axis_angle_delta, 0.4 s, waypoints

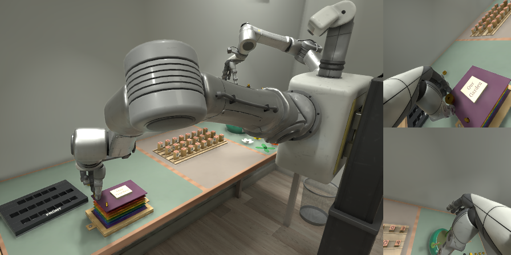R 602 -304 318, 0 0 -100, 87 -49 0, 104, tips 9 -10 133, 25 112 135, 7 113 135, -11 113 131. L 475 528 96, -1 1 -100, -93 36 1, 31, tips 15 -27 134, 25 -74 135, 7 -74 135, -11 -44 71. Base. Camera -161 834 569, 62 -70 -36, -73 -68 5

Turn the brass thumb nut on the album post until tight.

right position: 0.0 0.0 0.0
left position: 0.0 -0.3 0.0; rotation: -0.10 -0.21 0.97 2.7; gripper: 3.0; thumb: 0.0 0.0 0.0; index: 0.0 0.0 0.0; middle: 0.0 0.1 0.0; ring: 0.0 0.0 0.0
base: 0.0 0.0 0.0
